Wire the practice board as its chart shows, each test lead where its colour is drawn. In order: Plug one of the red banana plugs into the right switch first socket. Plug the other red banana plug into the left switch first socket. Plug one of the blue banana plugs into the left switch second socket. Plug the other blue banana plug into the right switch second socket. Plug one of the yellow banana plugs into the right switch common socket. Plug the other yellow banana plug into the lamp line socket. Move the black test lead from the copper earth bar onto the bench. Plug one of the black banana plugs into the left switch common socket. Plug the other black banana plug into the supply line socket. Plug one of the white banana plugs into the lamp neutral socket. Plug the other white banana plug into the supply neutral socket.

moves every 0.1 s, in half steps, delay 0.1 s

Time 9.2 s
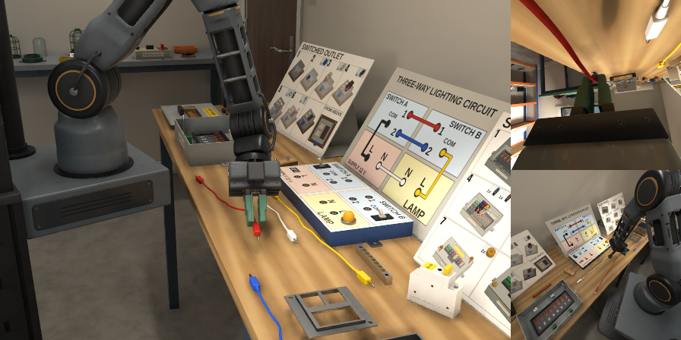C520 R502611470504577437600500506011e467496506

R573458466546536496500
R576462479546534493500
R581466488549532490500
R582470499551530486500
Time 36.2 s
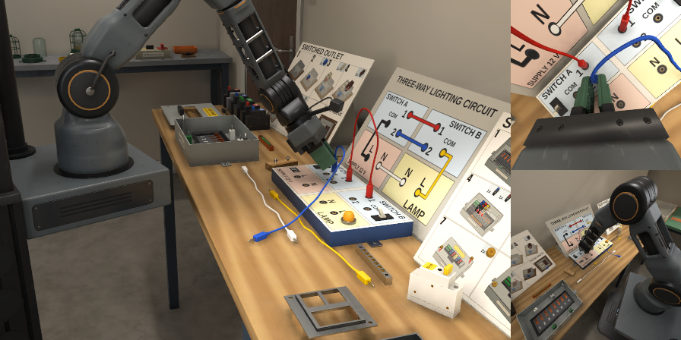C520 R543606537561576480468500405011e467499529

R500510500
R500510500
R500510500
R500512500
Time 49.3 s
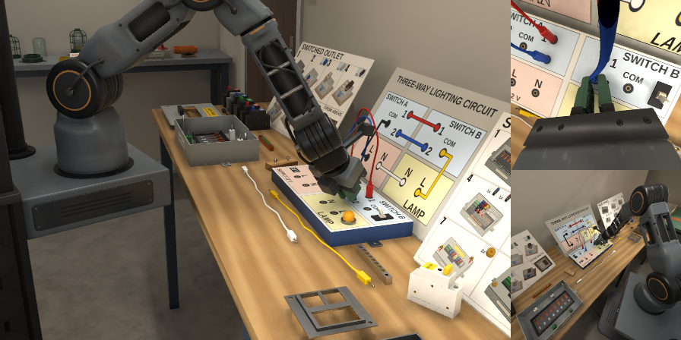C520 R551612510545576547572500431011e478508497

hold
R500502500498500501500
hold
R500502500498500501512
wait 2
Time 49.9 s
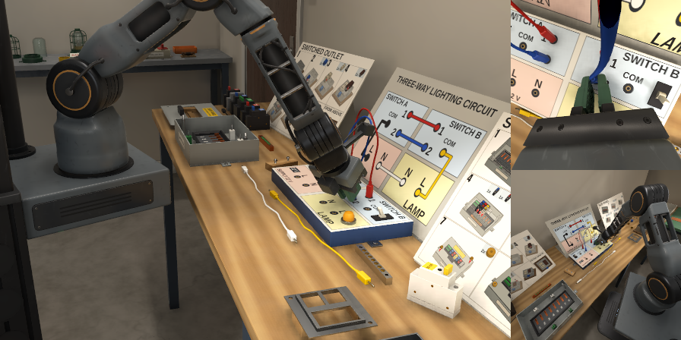C520 R551612510545576547573500431011e478508497

hold
hold
hold
R496498498
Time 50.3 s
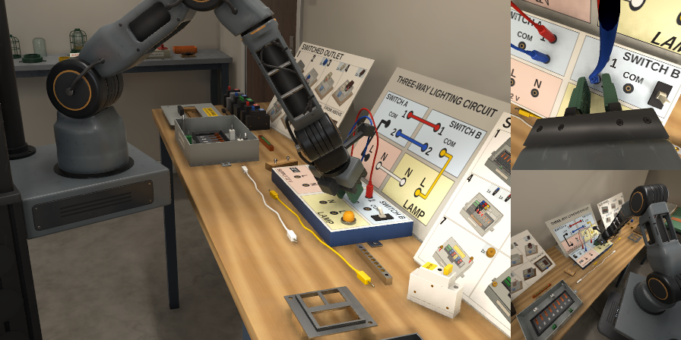C520 R551613510545577546572500431023e478508497

R487490487
R474478475500502503500
R461468465492508509500
R454468463484516518500
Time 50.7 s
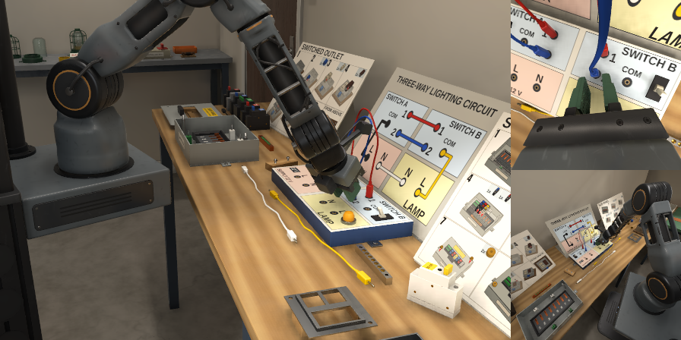C520 R548610508544577546572500431023e475506496

R460476476478524526500
R467488488476530530500
R475496498477530529500
R478498502480530527500
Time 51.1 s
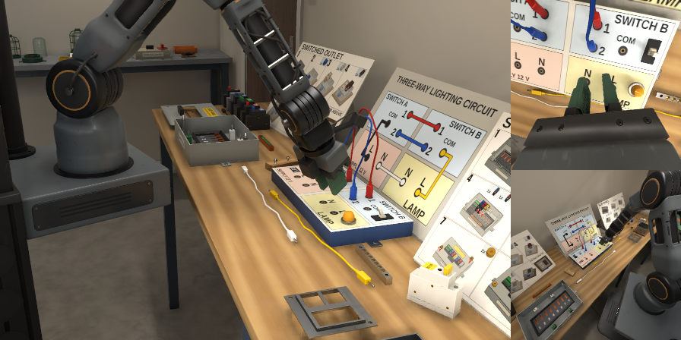C520 R539605502536589528560501420023e468497499

R480500504483534527500
R478502508486538527500
R475504510487544529500
R471504511490550529500
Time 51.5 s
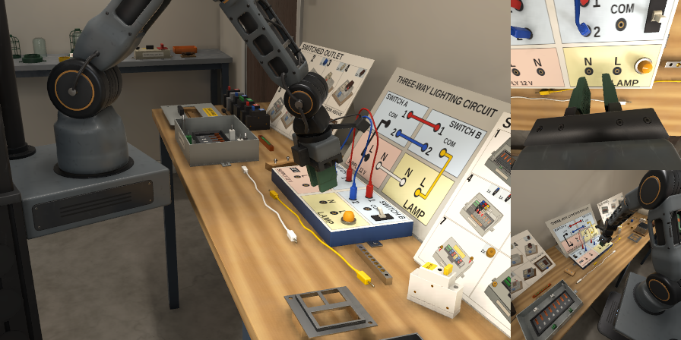C520 R535605503523597510539500408023e466495504

R469504513493552529500
R470504514496554527500
R473504517499552527500
R474504519502552527500
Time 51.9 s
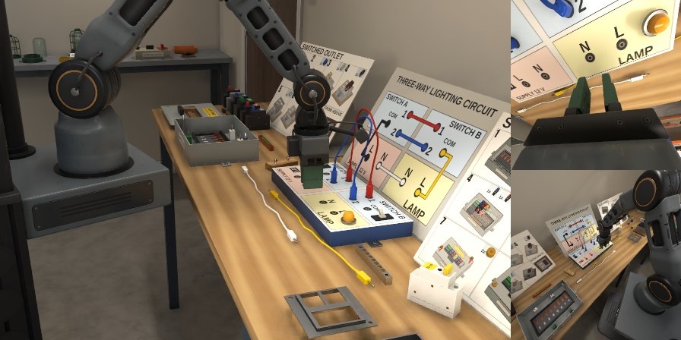C520 R528606506504600499502499400023e468496508

R475502520505552527500
R475502520507550528500
R478502521511550529500
R480502519513550528500
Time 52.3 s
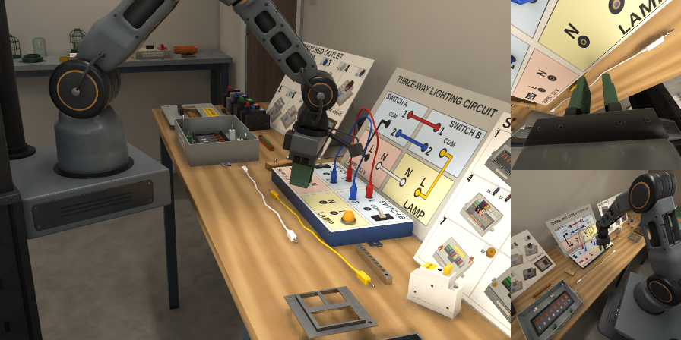C520 R523607510484599505465499406023e470499509

R481500521517550527500
R482500522519548526500
R484500521522548523500
R485498520522548521500
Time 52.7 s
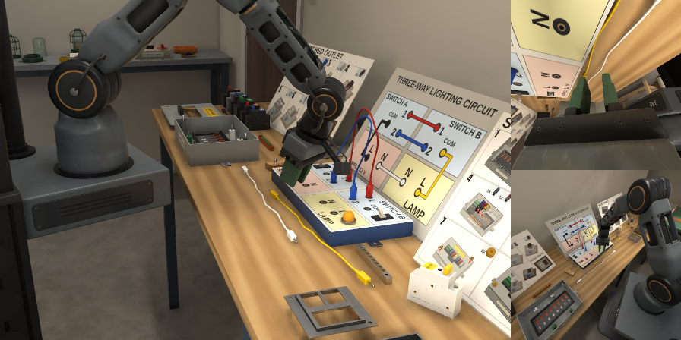C520 R519607515470592525434499425023e474502506

R485498520525548518500
R487500521526548515500
R487502519523544512500
R490504516520538509500
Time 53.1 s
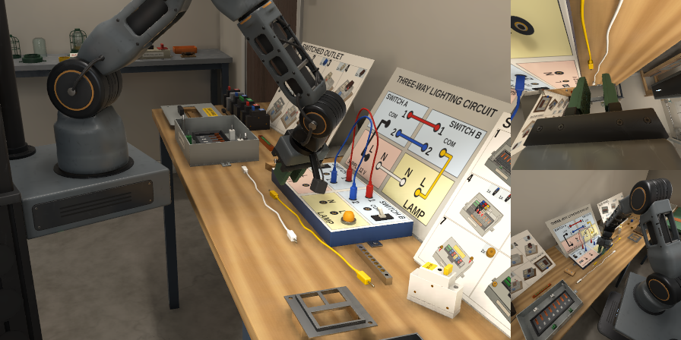C520 R516607519471581551412499452023e475504501

R493508514515528506500
R495512512511518504500
R496510508
hold
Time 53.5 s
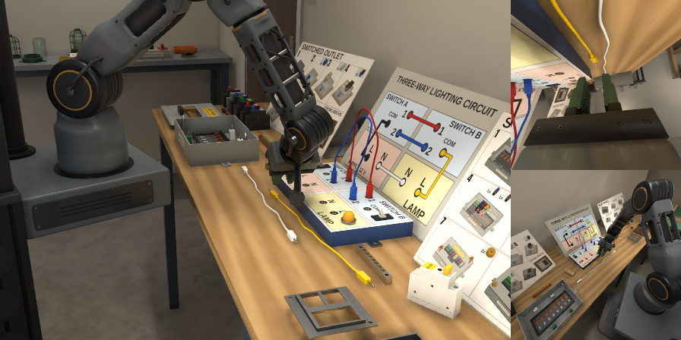C520 R514609522480573566404499472023e475504499

R498502501500500500500
hold
R500500500
hold
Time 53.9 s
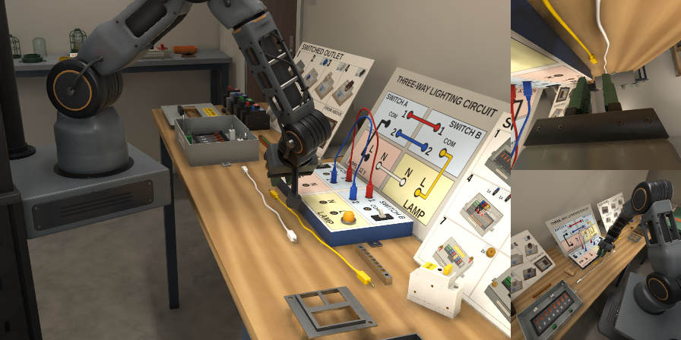C520 R514609523481572566404499473023e475505499

R501500502
R496508511502502499500
R494516524503502497500
R493524532504502499500
R492530535504502502500
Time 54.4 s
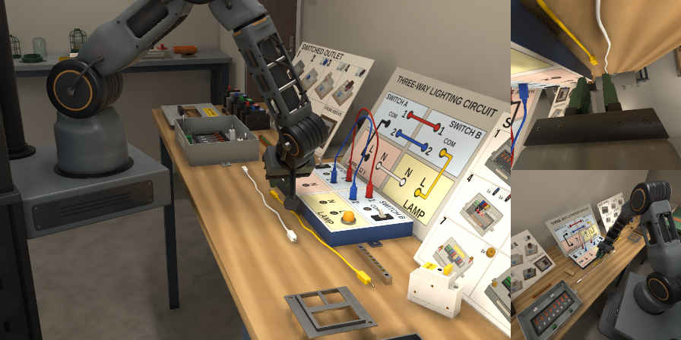C520 R513612526482571568403500474023e476505499

R493536532503502500500
R493538526503502500500
R494532518
R496524508
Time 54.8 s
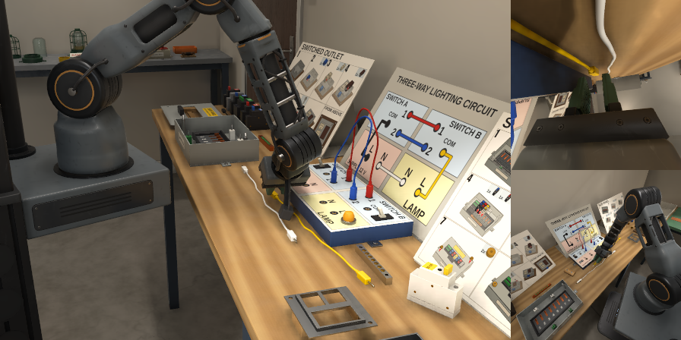C520 R511619532482569570403500476023e480510502

R500516503
R500510500
R500504500
hold
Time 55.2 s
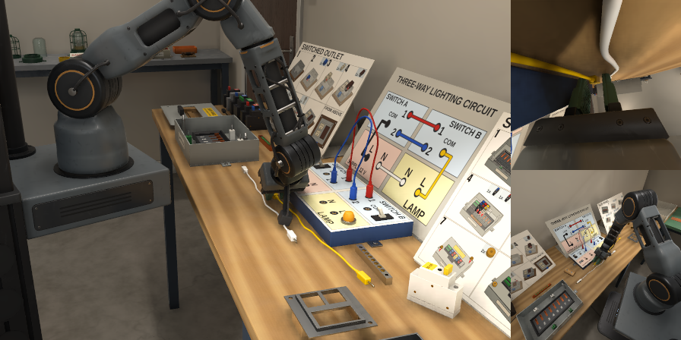C520 R511622533482569570403500476023e482512502

R500502500500500500477
hold
hold
hold
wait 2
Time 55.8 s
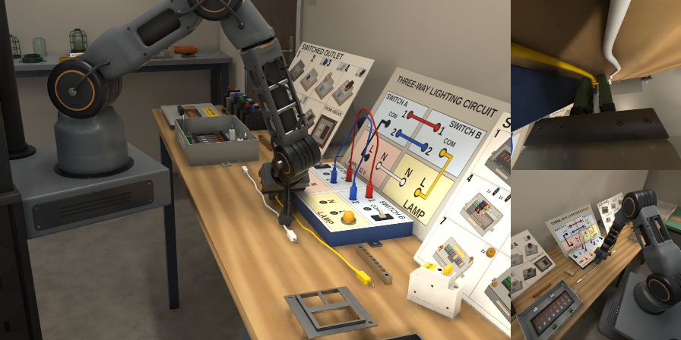C520 R512622533483569570403501476011e482512502

hold
hold
R497490497496496501500
R496476493492492499500
R499466486486482496500
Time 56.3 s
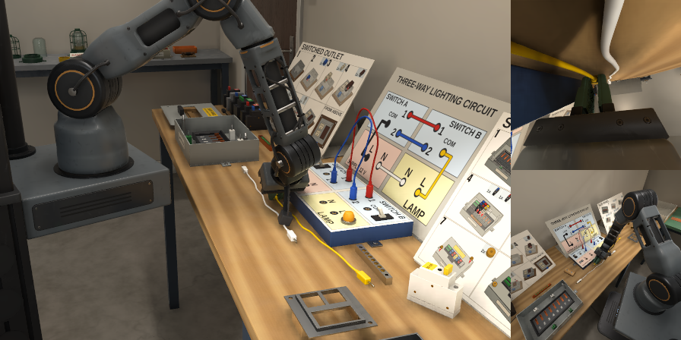C520 R511621533482570569403500475011e481512503

R501466479481472493500
R503470472474462488500
R504474468470458486500
R508478465469456481500
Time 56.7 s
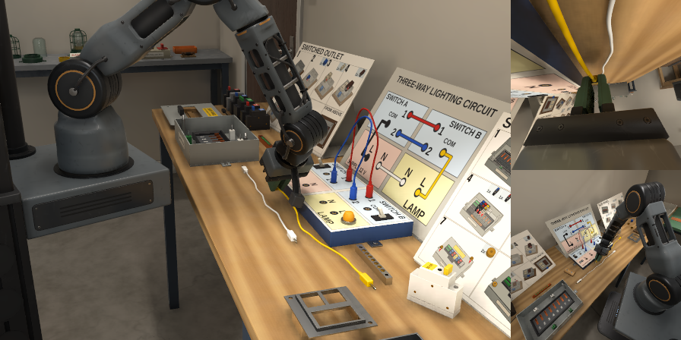C520 R511615529475580555410501457011e476505505

R512480467469454479500
R514482467471454477500
R519484469474456475500
R523486468477456472500
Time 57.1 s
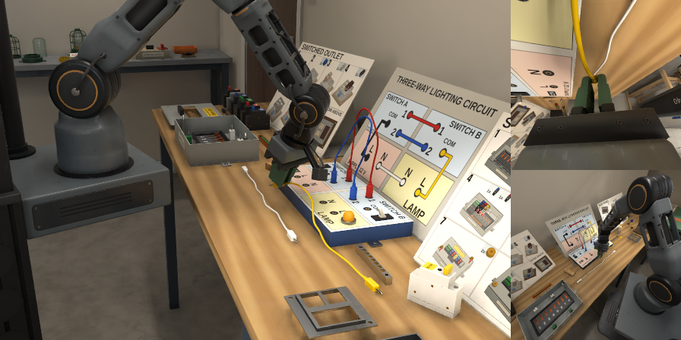C520 R513610521475593526429500430011e471500509

R526486468479456471500
R529484469483456470500
R531486469484456469500
R534486469487454469500
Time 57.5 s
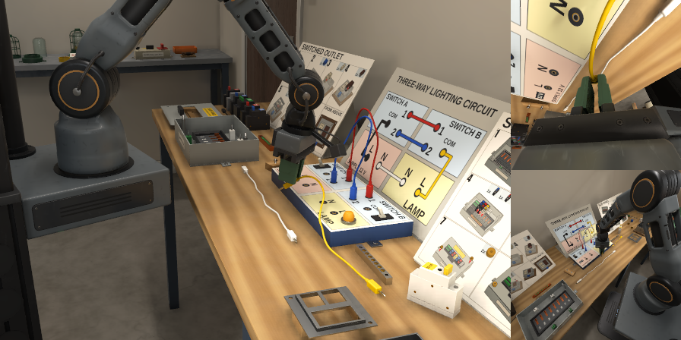C520 R519607515490599506455501411011e467495511

R534484472490454469500
R534484472493454467500
R535484471498454466500
R538486471500454466500
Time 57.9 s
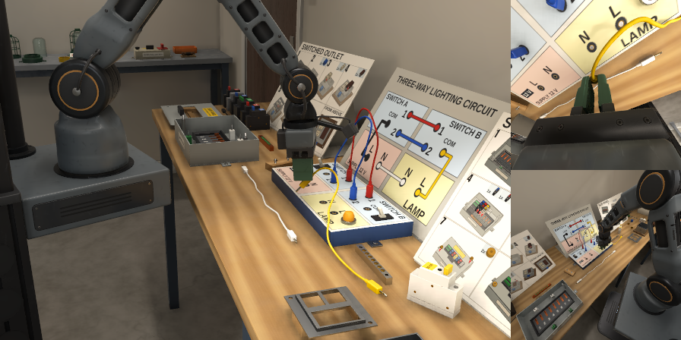C520 R526604509513599499488500401011e462492509

R541486474502458467500
R539490478504468471500
R539492481504478473500
R538496484504486473500
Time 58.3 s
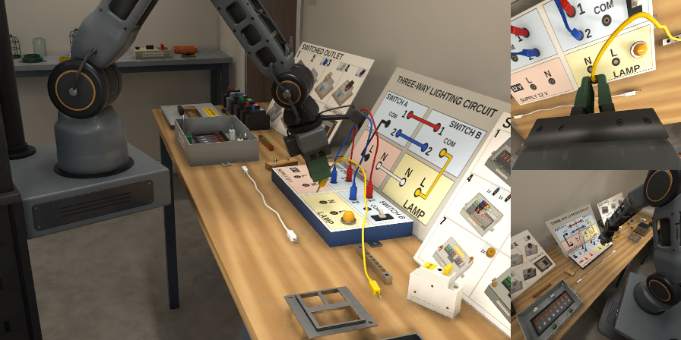C520 R534601503535593507517501401011e461491505

R537498488505494475500
R536500491505500478500
R536502493503504479500
R536504496503506479500
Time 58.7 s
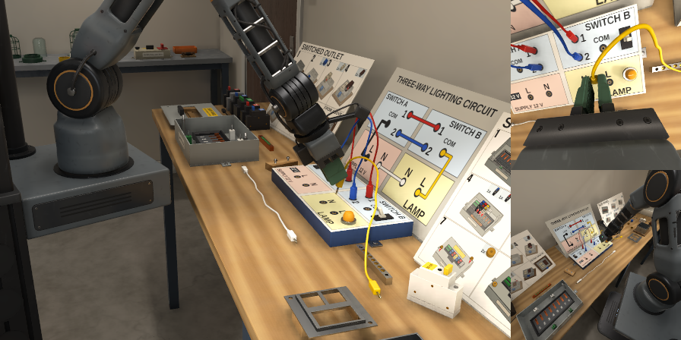C520 R541600500549586512523501403011e463493502

R537504498503510479500
R537506498502512480500
R538510499502512483500
R534514498501510486500
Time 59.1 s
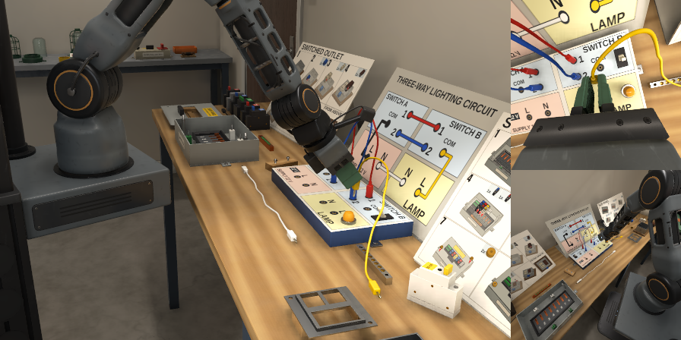C520 R550601500563577510516500401011e467497502

R530516499501506489500
R518514500
R508510501
R501506502
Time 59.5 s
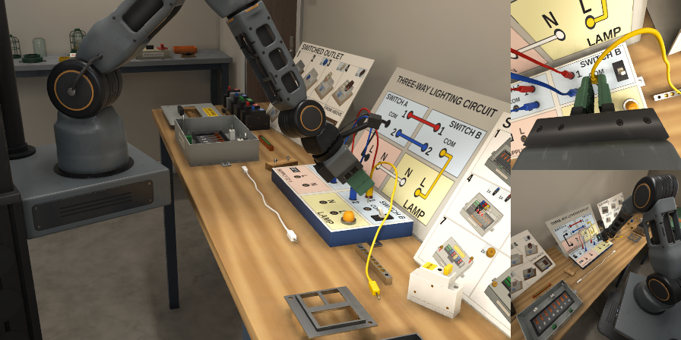C520 R556605500569572508512500401011e472501502

hold
hold
R500500500
hold
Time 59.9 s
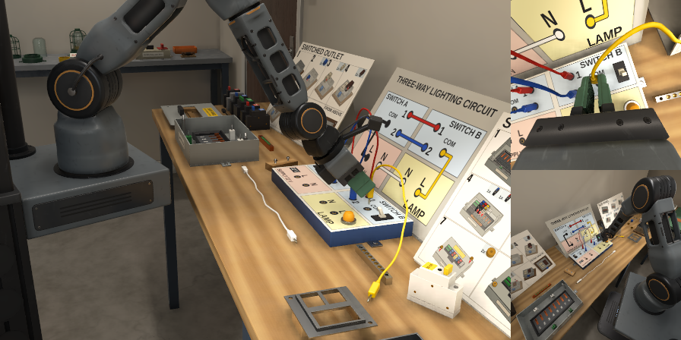C520 R556606500569572508512500401011e473502502

hold
R499502498
R496506495
R496508495
R496510498
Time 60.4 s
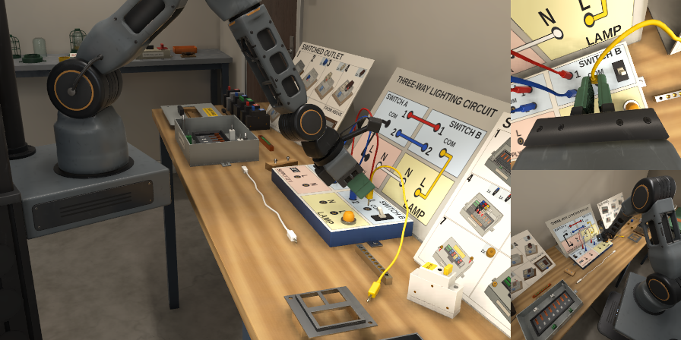C520 R556606499569572508512500401011e473502502

R497510500
R500510500
R500510500
R500512500
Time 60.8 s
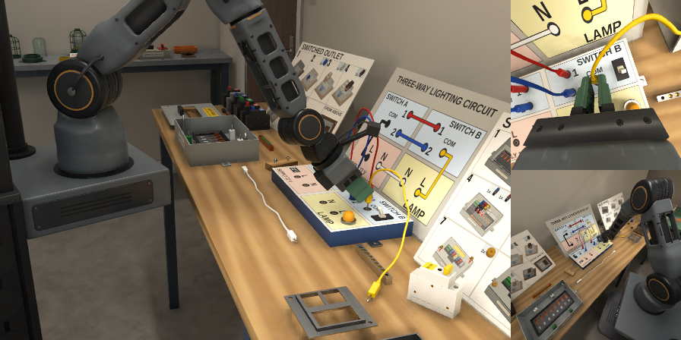C520 R556608499569572508512500401011e474503502

R500512500
R500514500
R500518500
R500518500
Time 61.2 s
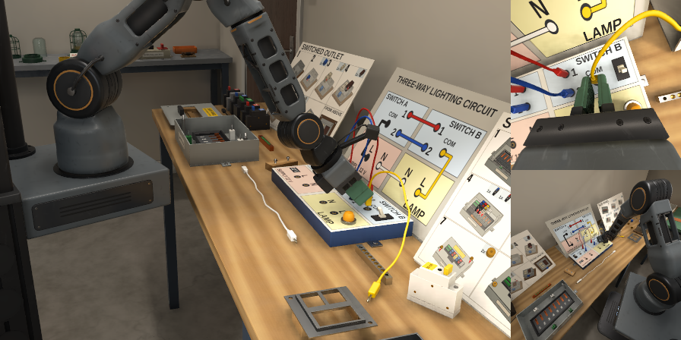C520 R555610499570571508512500401011e475504501

R500516500
R500520500
R500524500
R500528500
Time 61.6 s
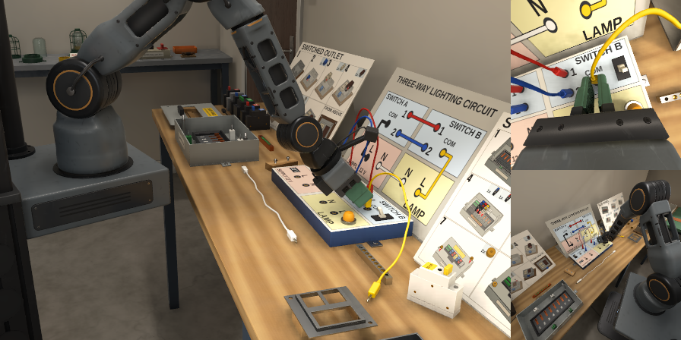C520 R555611499571570508512500401011e476505501

R500530500499502506500
R503498500500500503500
hold
R502494499
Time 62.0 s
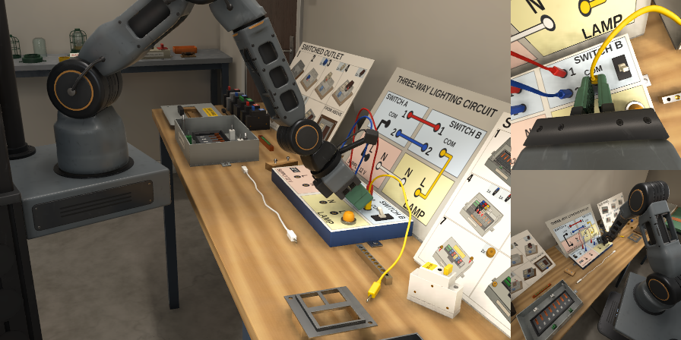C520 R556612499570571508512500401011e476505501

hold
hold
hold
R500494500498502501500
R500494500498502501512
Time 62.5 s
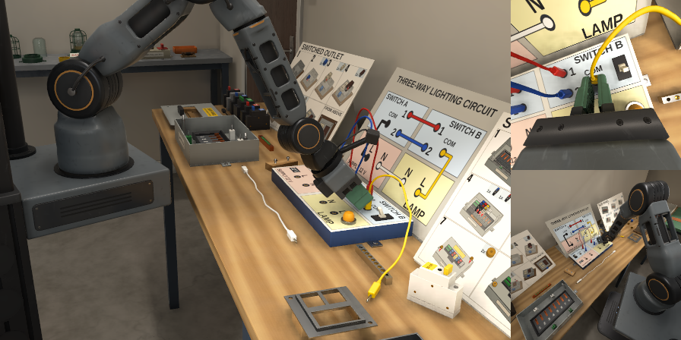C520 R556612499569572508512500401011e476505501

hold
R499494498502500499500
hold
R497504500
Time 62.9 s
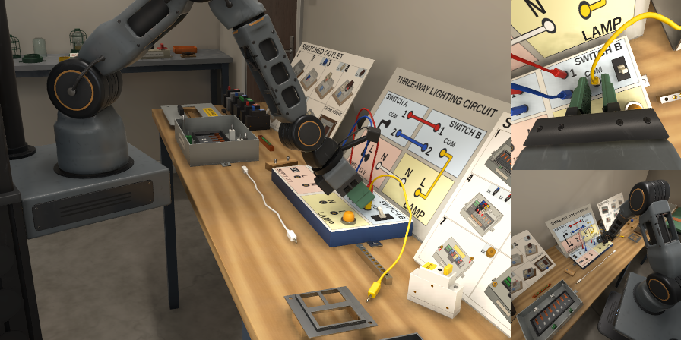C520 R556611499569572508511500401023e476505502

hold
R496500501
R482490500
R463480499500496500500
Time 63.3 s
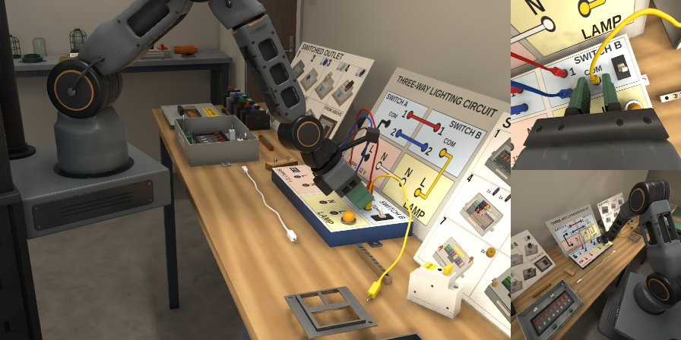C520 R555611499569572508511500401023e475505501

R448470509499488506500
R444464523498478510500
R455470537497470513500
R470482543497464515500
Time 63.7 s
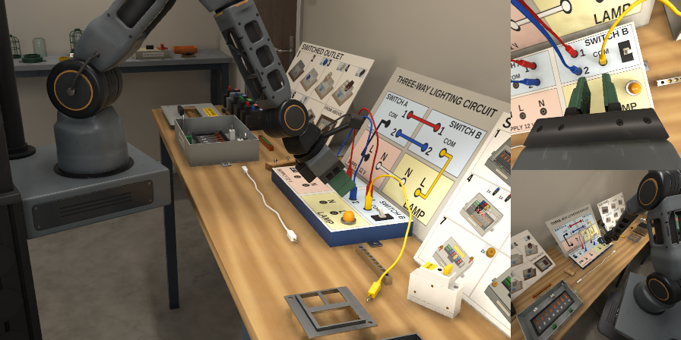C520 R544604502565575514522499402023e468497502

R484492537495462519500
R490494526493464519500
R493496511491466520500
R498500494489468522500
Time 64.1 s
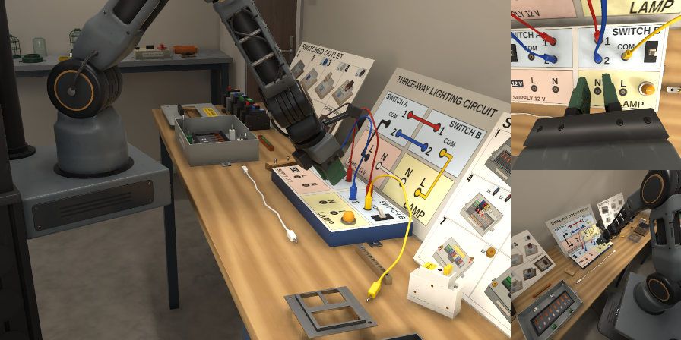C520 R541602508551582525544500410023e465495503

R503504469485468526500
R507506442480470529500
R512508417474474532500
R517510398468476534500
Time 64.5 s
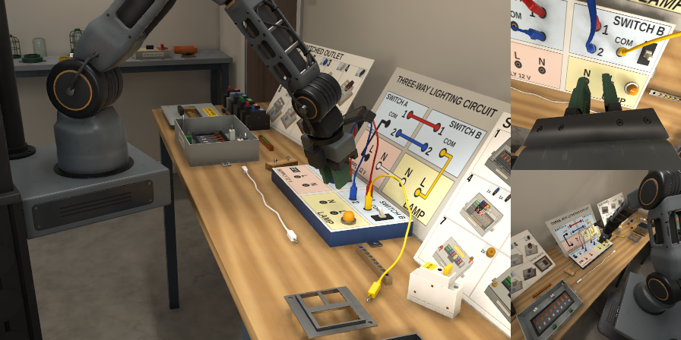C520 R542603503530592525563501423023e468497501

R519510391464476538500
R517508395459478539500
R516508409457480536500
R516506422457480533500
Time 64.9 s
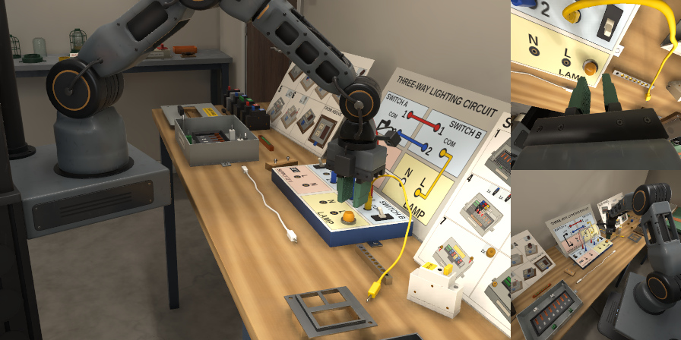C520 R546605478498600499576501435023e477507495

R518504431457480533500
R519502435456480531500
R519504435453482531500
R518504433452482530500
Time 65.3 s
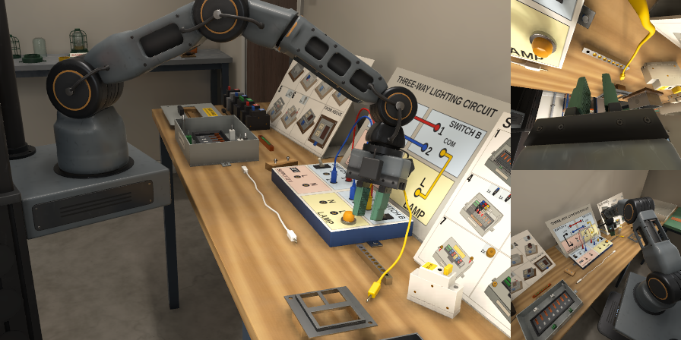C520 R550605463478591466584500445023e485521495

R516506438456484526500
R514508444461486522500
R511512454470488517500
R507516468479492512500
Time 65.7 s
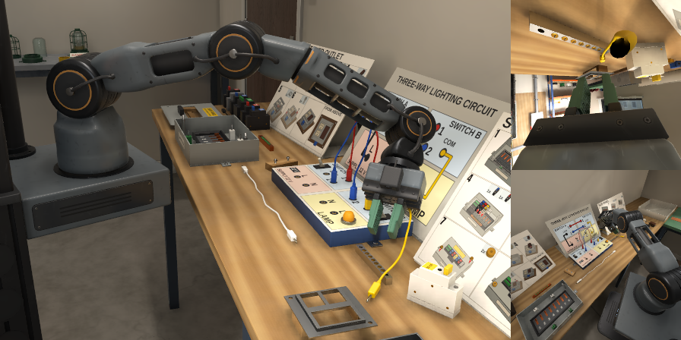C520 R552606451468574440588500453023e492537495

R503514479488494507500
R501510492
hold
hold
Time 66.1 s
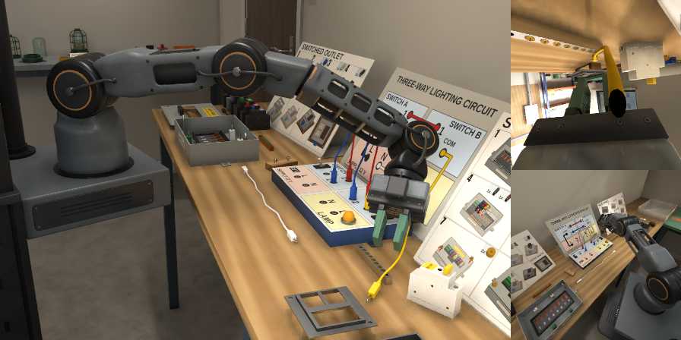C520 R554608446467565432590501456023e493545495

hold
R499500498
R493506488499502498500
R487514475
R481524464
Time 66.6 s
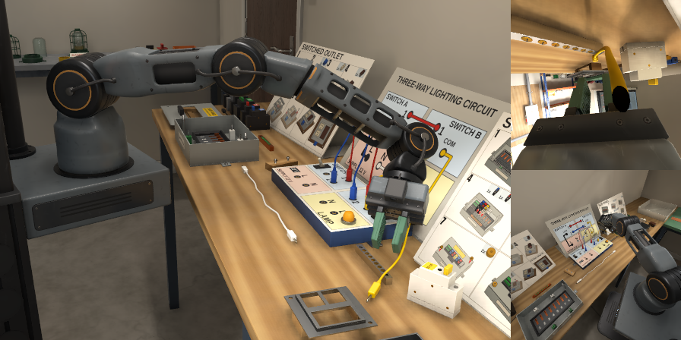C520 R553609444466565432590500456023e493544494

R480530460498502501500
R481536461
R484538469
R488532479
